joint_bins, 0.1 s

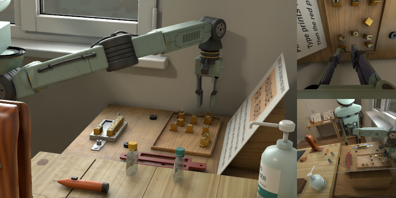R joints 13 111 -98 57 -68 95 149, 846 177 75, 0 0 -100, -96 28 0, 28. Torso joints 576. Base. Camera 635 -1395 585, 1 95 -31, 100 0 4

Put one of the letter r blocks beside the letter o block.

125 127 126 123 127 127 135 59 128 128 128 128
